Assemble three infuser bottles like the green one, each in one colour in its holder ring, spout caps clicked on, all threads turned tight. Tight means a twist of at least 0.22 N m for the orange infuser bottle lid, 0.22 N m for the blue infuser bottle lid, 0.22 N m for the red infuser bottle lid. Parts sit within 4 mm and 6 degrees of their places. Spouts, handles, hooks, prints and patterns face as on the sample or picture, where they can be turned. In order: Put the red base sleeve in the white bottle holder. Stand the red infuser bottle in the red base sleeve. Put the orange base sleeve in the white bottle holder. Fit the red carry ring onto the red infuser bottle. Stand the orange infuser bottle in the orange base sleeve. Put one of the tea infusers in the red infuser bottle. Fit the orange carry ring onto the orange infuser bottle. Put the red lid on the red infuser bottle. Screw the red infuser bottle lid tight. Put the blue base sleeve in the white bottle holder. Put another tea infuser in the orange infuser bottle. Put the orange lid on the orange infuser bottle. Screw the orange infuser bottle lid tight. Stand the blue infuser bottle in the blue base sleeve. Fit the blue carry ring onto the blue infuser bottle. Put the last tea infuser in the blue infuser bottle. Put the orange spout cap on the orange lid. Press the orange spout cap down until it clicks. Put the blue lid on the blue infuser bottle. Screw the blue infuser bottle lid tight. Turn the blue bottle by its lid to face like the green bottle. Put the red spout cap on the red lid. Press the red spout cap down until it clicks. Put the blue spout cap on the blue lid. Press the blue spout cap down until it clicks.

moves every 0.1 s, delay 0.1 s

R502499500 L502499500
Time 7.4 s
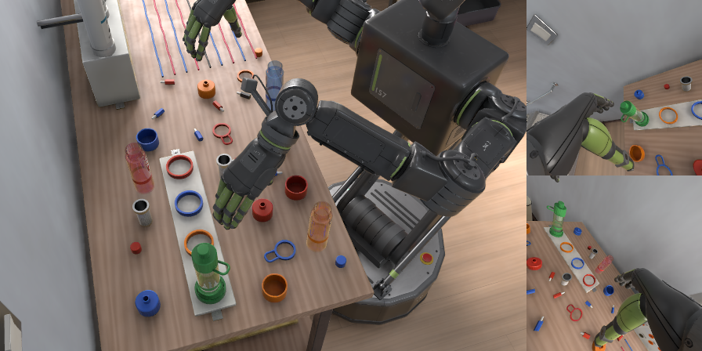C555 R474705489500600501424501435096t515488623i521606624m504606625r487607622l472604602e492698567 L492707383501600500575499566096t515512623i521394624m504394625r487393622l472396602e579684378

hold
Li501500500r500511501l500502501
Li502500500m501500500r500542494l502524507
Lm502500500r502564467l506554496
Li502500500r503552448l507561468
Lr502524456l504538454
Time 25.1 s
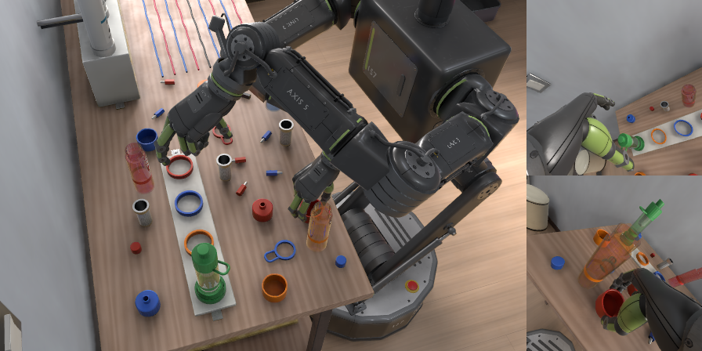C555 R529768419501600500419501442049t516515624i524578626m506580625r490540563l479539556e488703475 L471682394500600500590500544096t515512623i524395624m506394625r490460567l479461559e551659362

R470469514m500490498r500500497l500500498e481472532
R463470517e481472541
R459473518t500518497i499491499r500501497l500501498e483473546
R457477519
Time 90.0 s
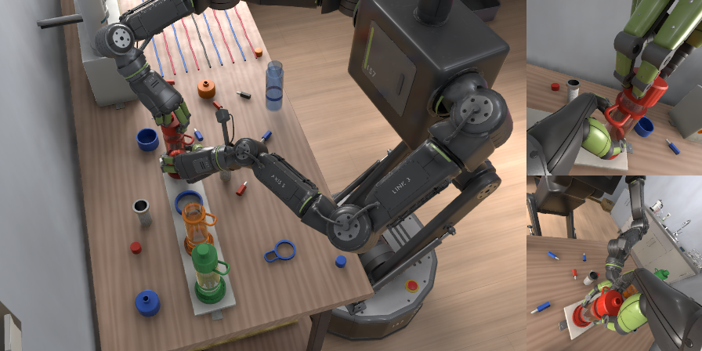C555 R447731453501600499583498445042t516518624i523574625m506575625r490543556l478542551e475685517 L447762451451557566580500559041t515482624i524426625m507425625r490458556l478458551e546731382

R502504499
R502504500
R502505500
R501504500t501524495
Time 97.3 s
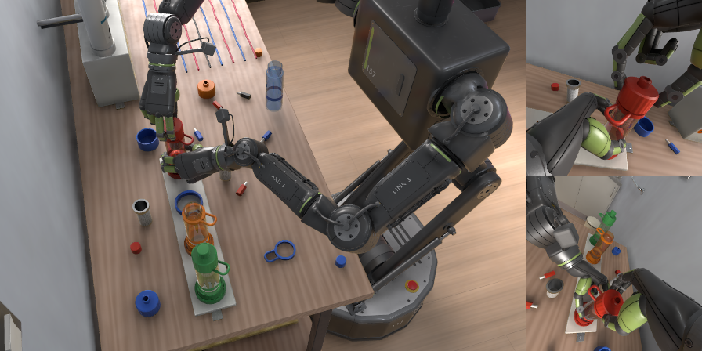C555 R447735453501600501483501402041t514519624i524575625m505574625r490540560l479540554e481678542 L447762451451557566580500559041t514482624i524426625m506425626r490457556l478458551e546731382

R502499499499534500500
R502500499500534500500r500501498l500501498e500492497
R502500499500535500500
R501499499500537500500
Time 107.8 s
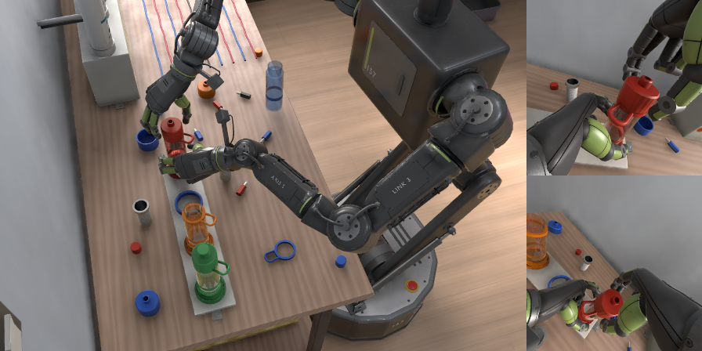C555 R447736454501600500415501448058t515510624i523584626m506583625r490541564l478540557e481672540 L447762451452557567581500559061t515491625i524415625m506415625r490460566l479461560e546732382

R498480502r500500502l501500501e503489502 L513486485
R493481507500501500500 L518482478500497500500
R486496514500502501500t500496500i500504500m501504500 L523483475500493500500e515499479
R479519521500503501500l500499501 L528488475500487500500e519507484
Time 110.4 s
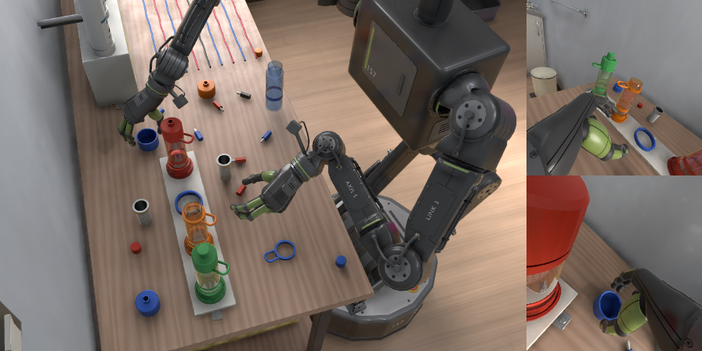C555 R423771475501600499410500457060t515510625i523586626m507585625r490540566l479539559e481688544 L489753415420557520524501597061t515491625i524415625m506415625r490460566l479461560e572743369

R501501499t500504500i500496500m500495500l500500501
R502500499t500504500i500496500m500495500
R502500500t500499500i500496500m499500500
Ri500495500
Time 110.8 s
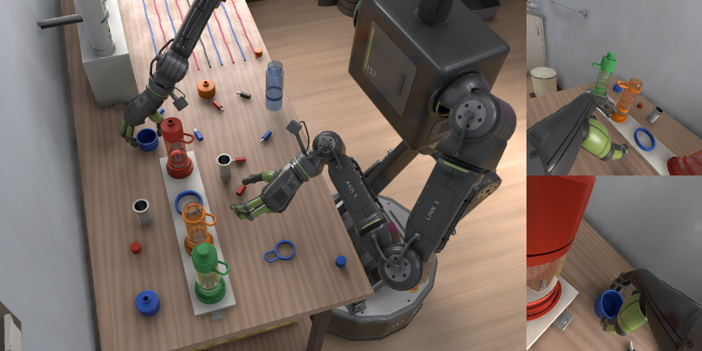C555 R423772475501600499410500457053t515513625i523581626m507580625r490540566l478539560e481689543 L489753415420557520524501597061t515491625i524415625m506415625r490460566l479461560e572743369

Ri500495500
R501499500i500498500
R501497499t501508499i500498499m500497499r501500499l501500499
R501490498t501515499i500496499m500493499r501500497l501500497
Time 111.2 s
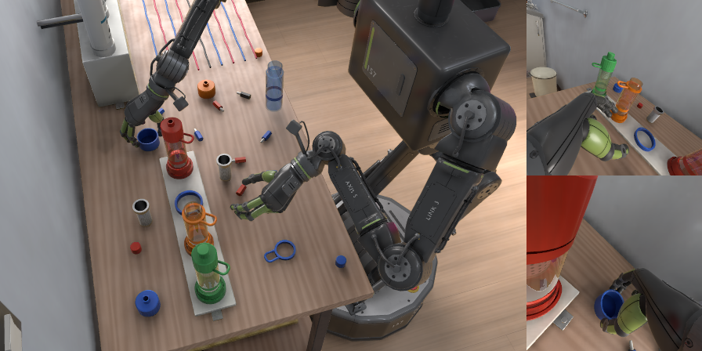C555 R423772475501600499410500457053t515511625i523578626m506580625r489540566l478539560e481689544 L489753415420557520524501597061t515491625i524415625m506415625r490460566l479461560e572743369

R499482495t501519497i499492498m500491498
R494477486500499500500t501517498i499491499r500500497l501501497
R490475474500498500500t501518497i499490499m500490498r500500497l501501497
R488475464500497500500e490489469
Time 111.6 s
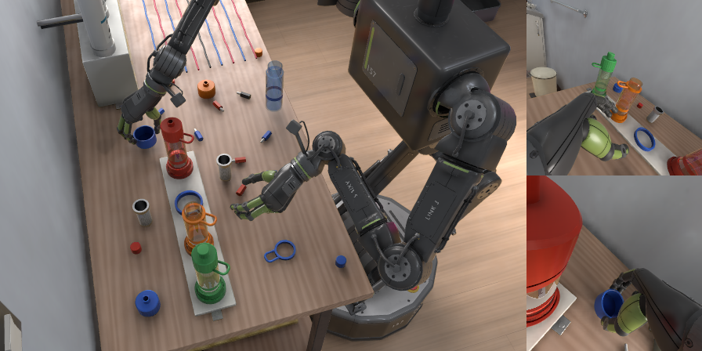C555 R422766472501600499410501457049t515514624i524578625m506579625r490540563l479539557e481686542 L489753415420557520524501597061t515491625i524415625m506415625r490460566l479461560e572743369

R489476458500497500500r500500497l500500498e490491464
R493477455501497501500r500500497l500500498e492494463
R499479454501497501500e494493462
R506482454500497500500r499501497l500501498e496495464
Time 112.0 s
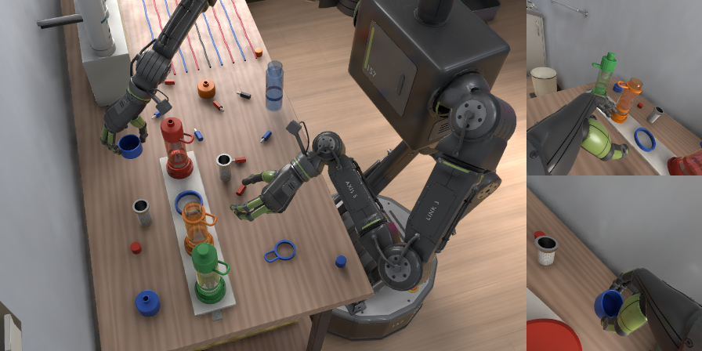C555 R417757455502600500412501452049t515514624i524578625m506578625r491540560l479540554e477683528 L489753415420557520524501597061t515491625i524415625m506415625r490460566l479461560e572743369

R514485455499498500500e498495468
R525491459500498501500e499496473
R534495464500497501500e500495479
R541502472500497500500r500501499l500501499e501495487
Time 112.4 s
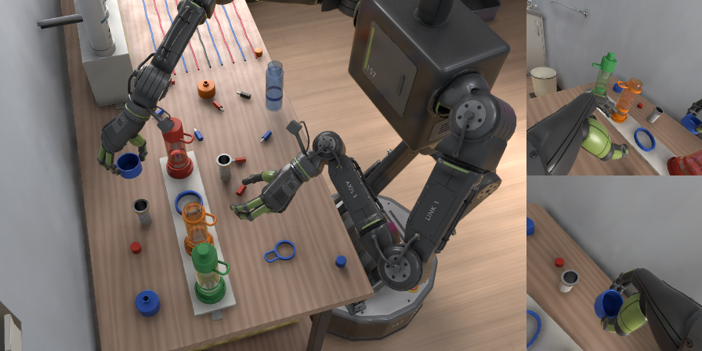C555 R423751435501600500414501449049t515514624i524578625m506578625r490541557l479541552e476680514 L489753415420557520524501597061t515491625i524415625m506415625r490460566l479461560e572743369

R545507480500497500500
R546512487500497500500
R545517492500497500500
R538520497500497500500r500501499
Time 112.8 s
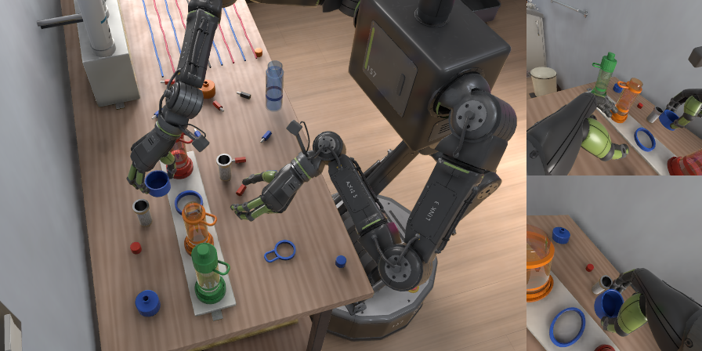C555 R442754426501600500416501445049t515514624i524578625m506578625r490542556l478542551e476679510 L489753415420557520524501597061t515491625i524415625m506415625r490460566l479461560e572743369

R530522500
R518519501500499499500e500508497
R509514501500498499500 Le499499499
R504506500
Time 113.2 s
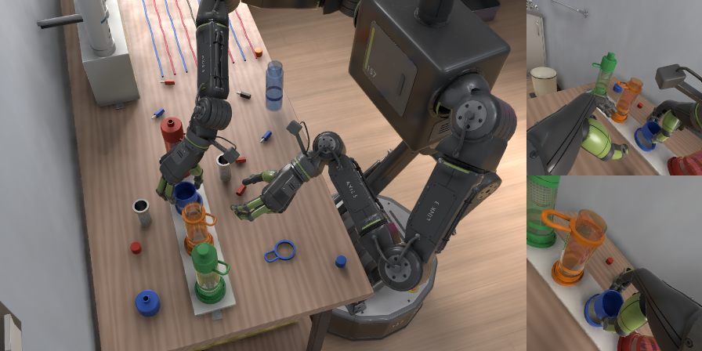C555 R454763425501600500418501443049t515514624i524578625m506578625r490543556l478542551e476683509 L489753415420557520524501597061t515491625i524415625m506415625r490460566l479461560e572744369

hold
hold
hold
hold
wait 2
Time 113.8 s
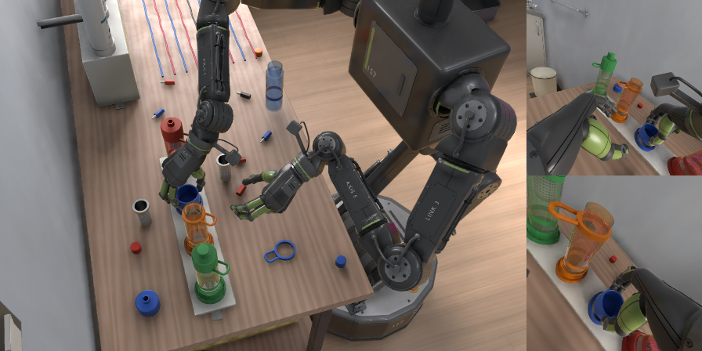C555 R455765425501600500419501442049t515514624i524578625m506578625r490543556l478542551e476683509 L489753415420557520524501597061t515491625i524415625m506415625r490460566l479461560e572743368

R500498501
hold
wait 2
R501501500500500501500
R501503500501500502500
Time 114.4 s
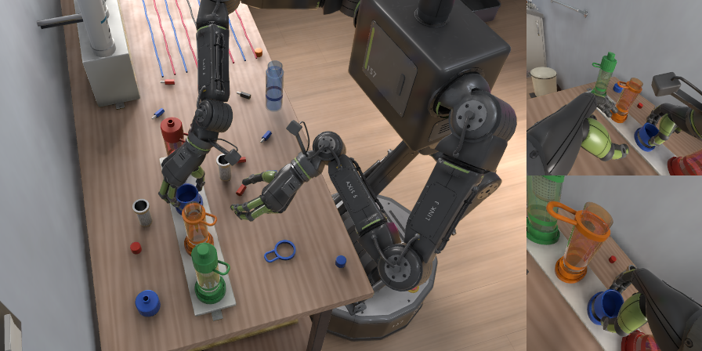C555 R455765425501600500419501442049t515514624i524578625m506578625r490543556l478542551e476683509 L489753415420557520524501597061t515491625i524415625m506415625r490460566l479461560e572743368

R502506500
R502507500
R501507501
R500507501t500513498i499493499m501493498
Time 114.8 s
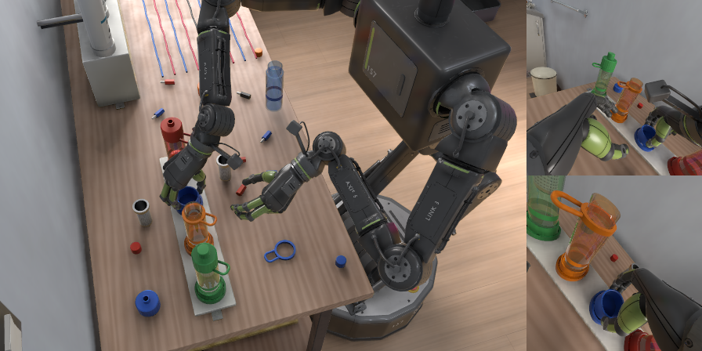C555 R455768425500600501419500442049t515514624i524578625m506578625r490543556l478542551e476685508 L489753415420557520524501597061t515491625i524415625m506415625r490460566l479461560e572743368

R501505501t500505500i500498500m500498500
R501502500t500499500i500501500m500501500
Rt500497500i500503500m499503500
Rt500496500i500505500m500505500
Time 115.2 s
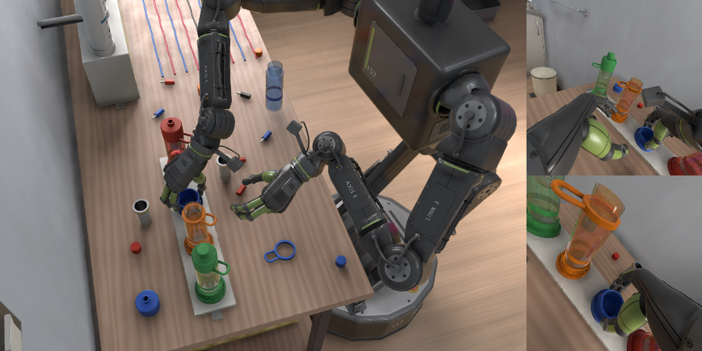C555 R455770425500600501419500442052t515512624i524579626m506579625r490543556l478542551e476687508 L489753415420557520524501597061t515491625i524415625m506415625r490460566l479461560e572743368

Rt500494500i500508500m500507500r500500503l500499504
Rt500496500i500506500r500499504l500499503
Rm501503500r500498507l501498506
R501497500r500499504l500499503
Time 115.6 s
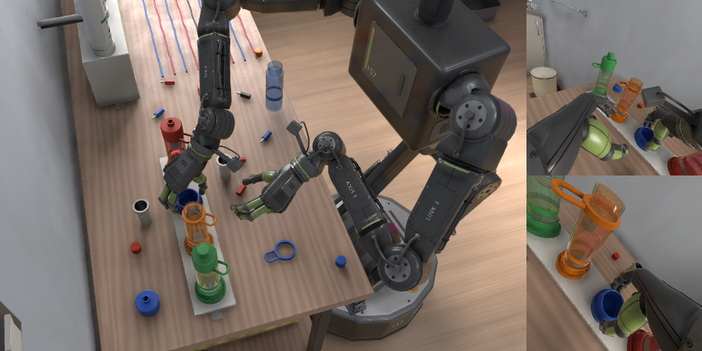C555 R455770425500600501419500442064t515507624i524586626m506586625r490542559l478541554e476687508 L489753415420557520524501597061t515491625i524415625m506415625r490460566l479461560e572743368

R501490500r500501504l500500503
R500482500500499500500t500506500i500495500m500495500r500499504l500500503
R499472500500498500500
R495465498500496500500i500495500m500495500l501499502
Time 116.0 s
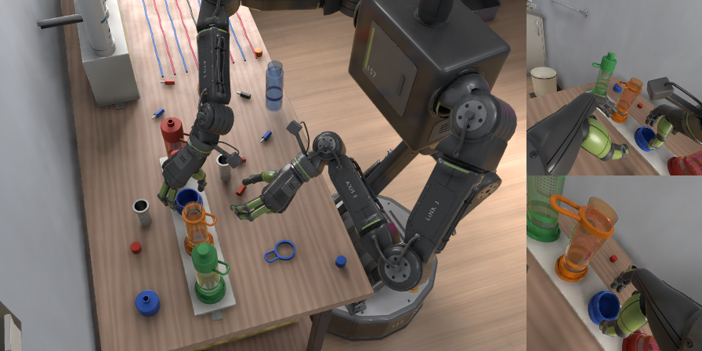C555 R455765425500600501419500441060t515509624i524584626m506584625r490541565l478540558e476685508 L489753415420557520524501597061t515491625i524415625m506415625r490460566l479461560e572743368

R485464494500495500500t500504500i500496500m500495500
R474469489499495499500t500504500i500498500m500498500e502484494
R465481484499494499500t500502500i500498500m500498500
R460493483500494500500t500505500i500497500m500497500r500500499l500500499
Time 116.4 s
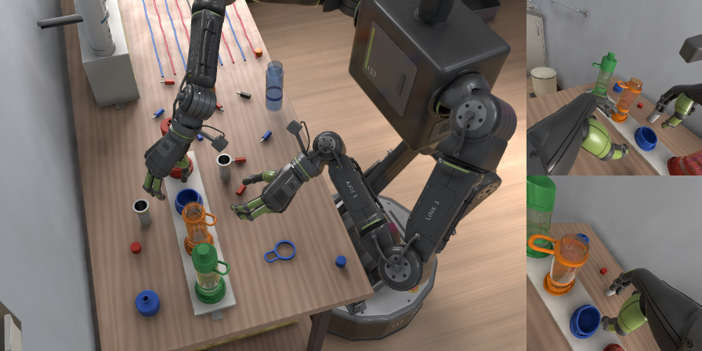C555 R446751421501600500424501435050t515515624i524580626m506579625r490540566l479539560e476677509 L489753415420557520524501597061t515491625i524415625m506415625r490460566l479461560e572743368

R464504485500495500500t500499500i500499500m500499500r500501500l500501500
R471509488499496500500t500499500l500501500
R482512493499497500500t500498500l500500501
R492511496500498501500
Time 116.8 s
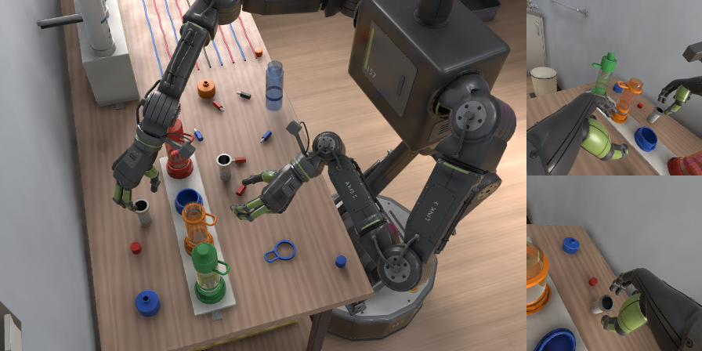C555 R431754415502600500429502430048t515515624i524578626m506578625r490541566l479540560e477683501 L489753415420557520524500597061t515491625i524415625m506415625r490460566l479461560e572743368

R498506499500499501500
hold
hold
hold
hold
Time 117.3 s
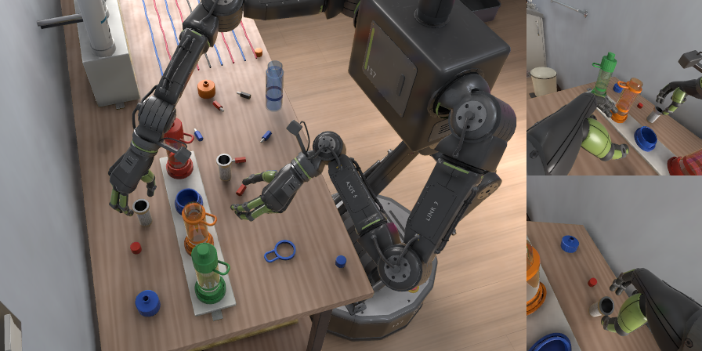C555 R430756414502600500430501429048t515515624i524578626m506578625r490541566l478539560e477686498 L489753415420557520524501597061t515491625i524415625m506415625r490460566l479461560e572743368

hold
R502500500
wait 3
R501502501
R501505501t500501500i500499500
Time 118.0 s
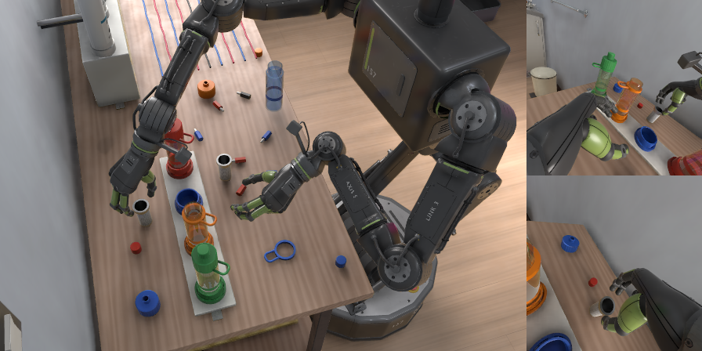C555 R430757414502600500430501429048t515515624i524578626m506578625r490541566l478539560e477686498 L489753415420557520524501597061t515491625i524415625m506415625r490460566l479461560e572743368

R501507501t500506500i500497500m500498500r500500499l500500499
R501507501t500505500i500495500m500495500r500499500
R501506501t500505500i500495500
R501504500t500504500i500494500m500495500
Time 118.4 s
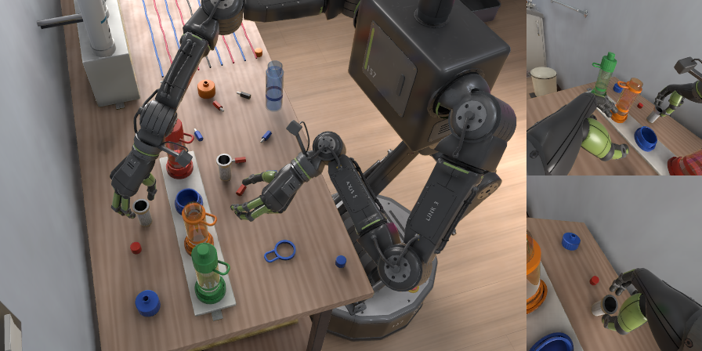C555 R430760414502600500430501429042t515519624i524576626m506576625r490540566l478539559e477688498 L489753415420557520524501597061t515491625i524415625m506415625r490460566l479461560e572743368

Rt500504500i500494500m500495500
R501500501t500504500i500494500m500495500
Rt500499500i500494500m500498500
Rt500502500i500499500
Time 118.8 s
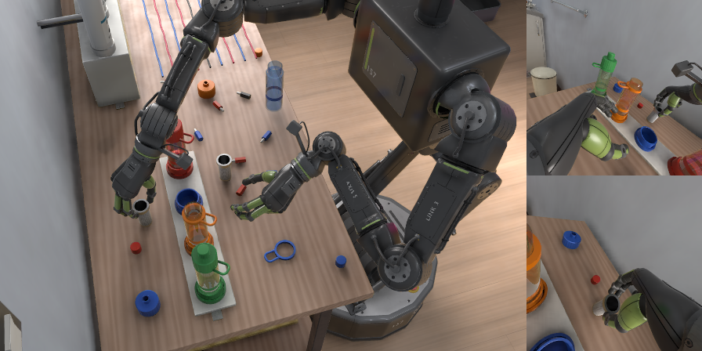C555 R430761414502600500430501429033t515522625i524569626m506571625r490540566l478539559e477689498 L489753415420557520524501597061t515491625i524415625m506415625r490460566l479461560e572743368

Rt501508499i499498499m500498499r500501499l501500499
Rt501513498i499497499m500496499r500500497l501500497
R501498500t501509498
R501490500t500509498i499495499m500495499r500500497e500492498
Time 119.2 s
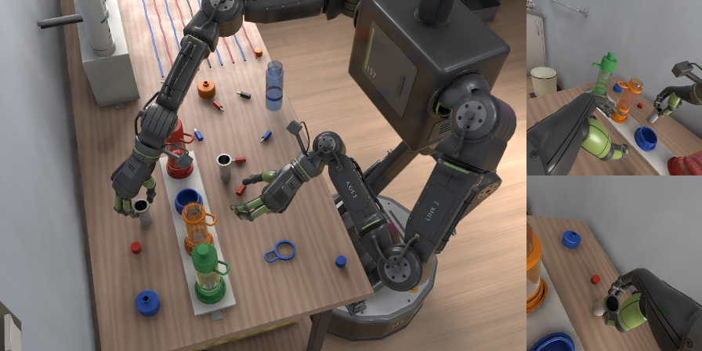C555 R430761414502600500430501429032t515523625i524568626m506570625r490540565l479539558e477689498 L489753415420557520524501597061t515491625i524415625m506415625r490460566l479461560e572743368

R501481500r500500497l501500498
R503470499r500500497l501501498 L501499500
R505462499
R508455497r500500497l500500498
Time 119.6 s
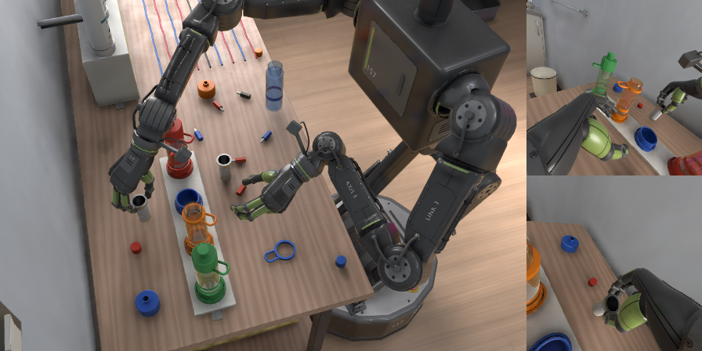C555 R430754414502600500430501429031t515523624i524568626m506570626r490540561l479539555e477684499 L489753415420557520524501597061t515491625i524415625m506415625r490460566l479461560e572743368

R513453495e503473502
R519454492t501509498i500494499r500501497l500500498
R524457489l500501498
R529461486m500495498
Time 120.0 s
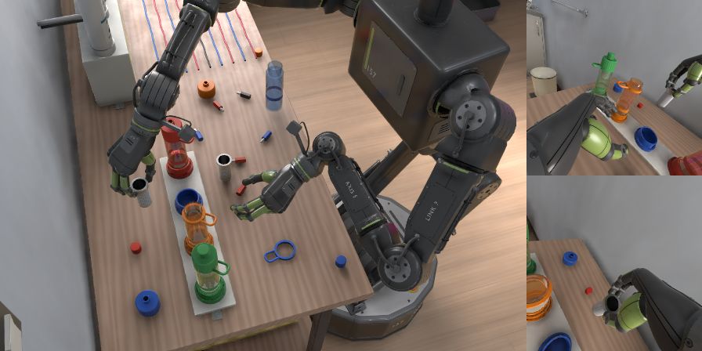C555 R436735412501600500430501428031t515523624i524568626m506570626r491540558l479540553e478673500 L489753415420557520524501597061t515491625i524415625m506415625r490460566l479461560e572743368

R533466484r499501499l500501499
R538472481
R540477481e509481485
R537484482t501511498r500501499l500501499e509484484
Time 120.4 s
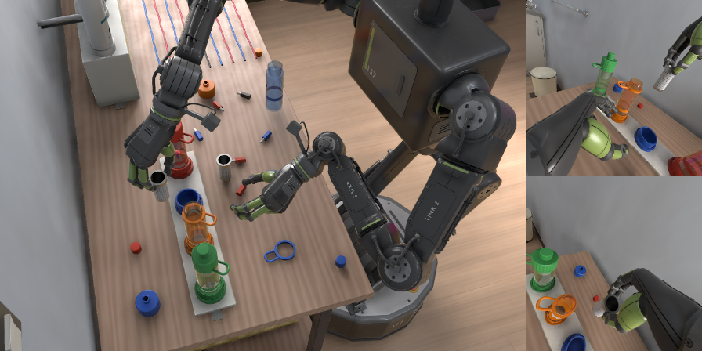C555 R450720405501600500430501428031t515522624i524567626m506570625r490541557l479541551e481664497 L489753415420557520524501597061t515491625i524415625m506415625r490460566l479461560e572743368

R531492485m500495499e507491485
R522501490t501512498r500502499e504497489
R513505495e502500493
R505504499i499494498m499494498
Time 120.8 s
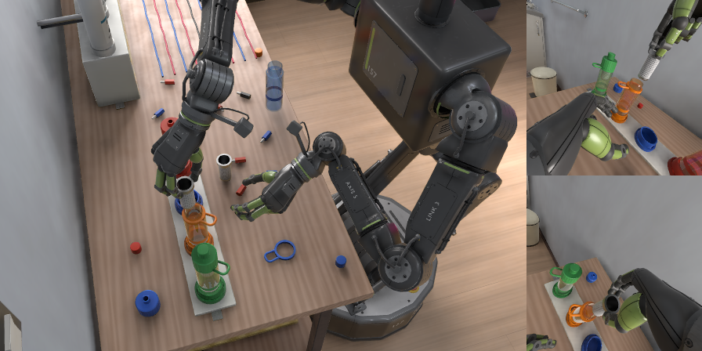C555 R463716398501600500430501428031t515523624i524568626m507570625r490542556l478542551e484659492 L489753415420557520524500597061t515491625i524415625m506415625r490460566l479461560e572743368

hold
Rt501512497
R501499501
hold
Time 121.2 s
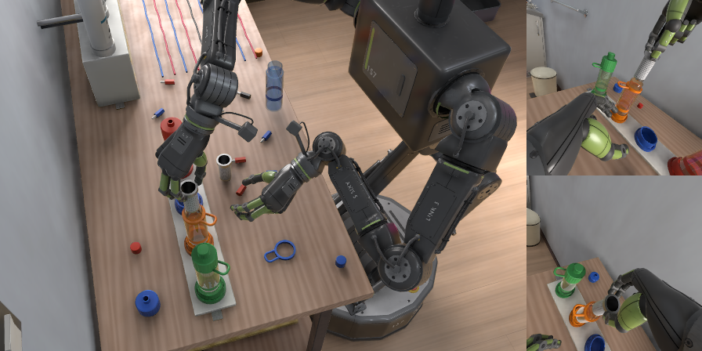C555 R464717397501600500430501428031t515523624i524567625m506570625r490543556l478542551e484659491 L489753415420557520524500597061t515491625i524415625m506415625r490460566l479461560e572743368

R501501501501500500500
R501502501501500501500
R501503501
R502504501
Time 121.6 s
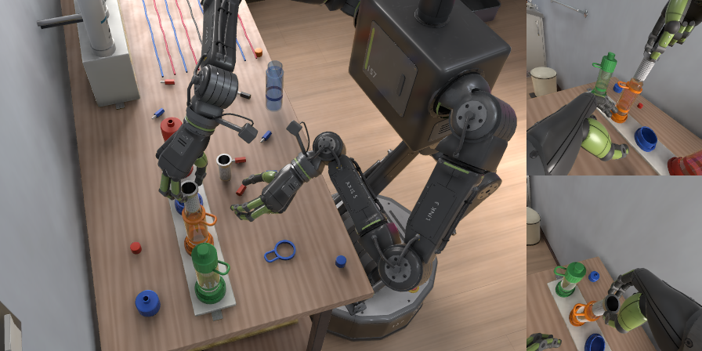C555 R464718398501600501430501428030t515523624i524568625m506570625r490543556l478542551e484659491 L489753415420557520524500597061t515491625i524415625m506415625r490460566l479461560e572743368

R501506501
R501508501
R501513501
R501519501
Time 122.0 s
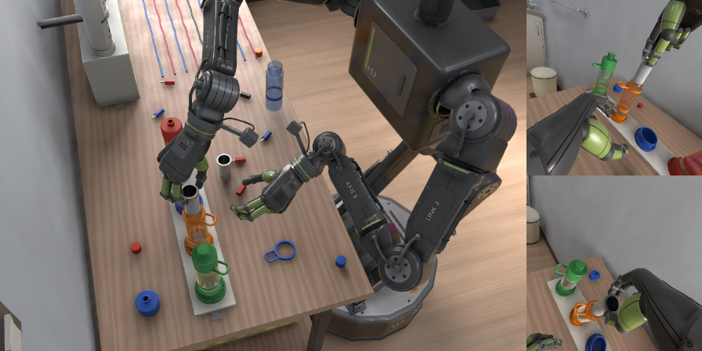C555 R464721398501600501430501428030t515523624i524568625m506570625r490543556l478542551e484660491 L489753415420557520524501597061t515491625i524415625m506415625r490460566l479461560e572743368

R501524501
R501524501e498510496
R501519501
R501512501t500509499i499495499m500496499
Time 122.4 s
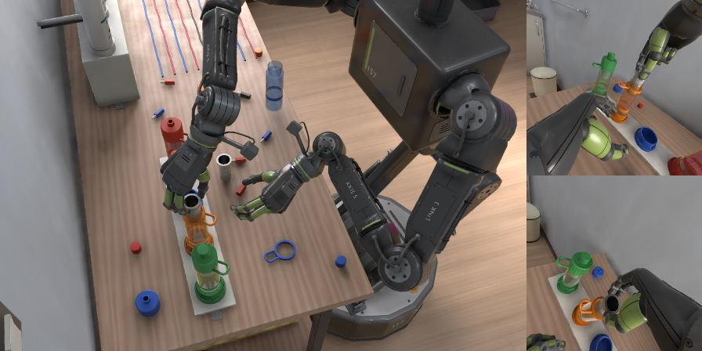C555 R464732398501600501430501428030t515523624i524568625m506570625r490543556l478542550e483665489 L489753415420557520524500597061t515491625i524415625m506415625r490460566l479461560e572743368

R501506501t500503500i500498500m500498500
R500502501t500499500i500501500m500501500
R500500501t500497500i500503500m500503500
Rt500495500i500505500m500505500
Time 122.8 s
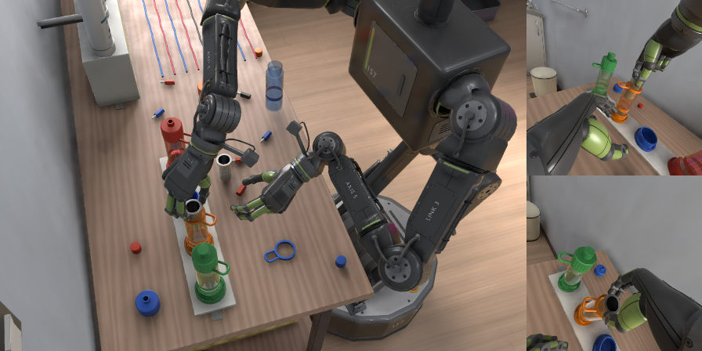C555 R464735398501600501430501428032t515522625i524568626m506570626r490543556l478542550e482667489 L489753415420557520524500597061t515491625i524415625m506415625r490460566l479461560e572743368

Rt500493500i500509500m500507500r500498504l500498504
Rt500496500l500499503
Rt500499500i499504500r500498507l501498506
Rm501500500r500500504l500499503
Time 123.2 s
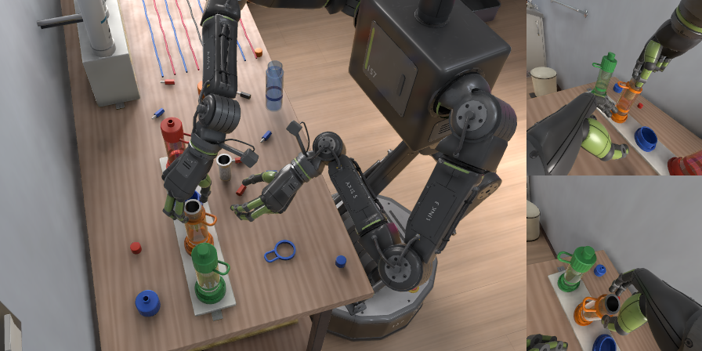C555 R464736398501600501430501428046t515515625i524576626m506577625r490541559l478540553e482667489 L489753415420557520524500597061t515491625i524415625m506415625r490460566l479461560e572743368

Rr500500504
Rr500500502l500500502
Rr500500502
Rr500500502
Rl501500502
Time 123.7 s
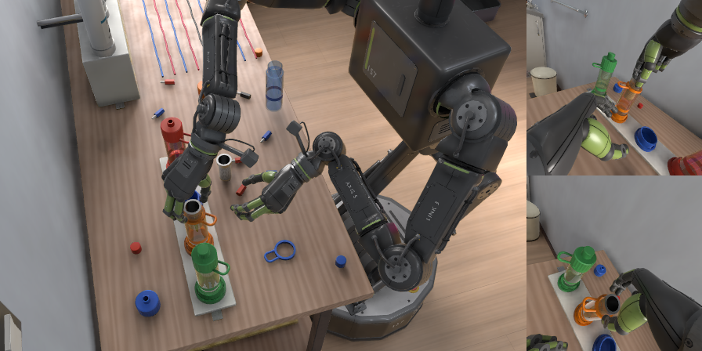C555 R464736398501600501430501429046t515516625i523577626m507577625r490541565l478539558e482667489 L489753415420557520524500597061t515491625i524415625m506415625r490460566l479461560e572743368

Rr500499501
R501494501 L498499497
R501485501500499500500 L494498489
R503482509500498500500t500493500i500507500m500507500 L488498479
R508486524500496500500 L483500470e506487483
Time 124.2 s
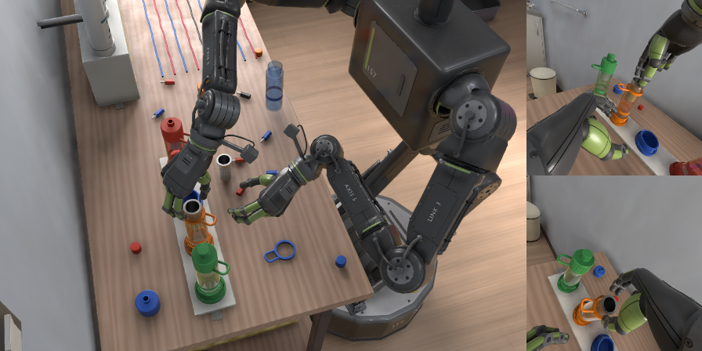C555 R464732398501600501431501428046t515516625i523577626m507577625r490540566l479539559e482666490 L487753412420557520524500597061t515491625i524415625m506415625r490460566l479461560e573742367

R511494537500494500500 L476503465e504485482
R512502546500493500500 L470505464e501487486
R511507551500492499500e495498549 L467510474e495493496
R509509552500492499500 L468515491e487500508
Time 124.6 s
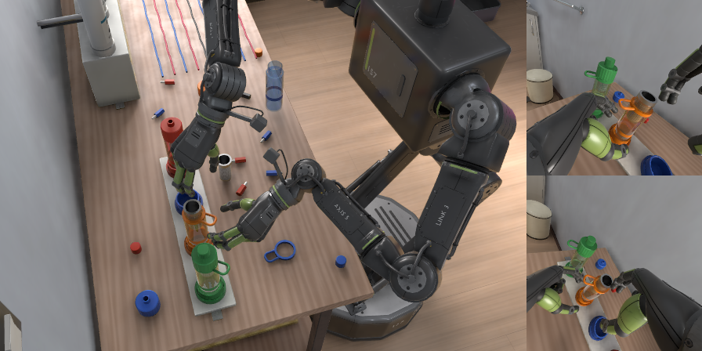C555 R469731415500600501438500422059t515510625i524584626m507584625r490540566l479539559e480662505 L475755396420557520524500597061t515491625i524415625m506415625r490460566l479461560e574736360

R508510552500492500500 L474515503e484504513
R507511551500492500500 L482512506e487504512
R506511551501492499500 L490507504e492502508
R504512550501492499500 L497502502e496501504
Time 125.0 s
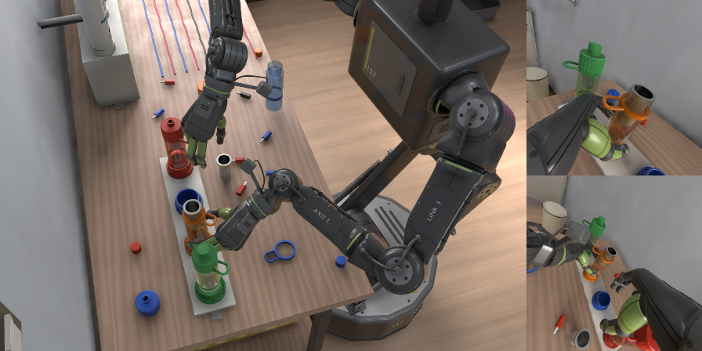C555 R471735437499600500448500415059t515509625i524584626m507584625r490540566l479539559e480664528 L465762396420557520524500597061t515491625i524415625m506415625r490460566l479461560e569737364

R503513550500493500500 Le498501501
R502513550500493500500
R501513549500492499500e523521550
R499513549501492499500e526524547 L501499500
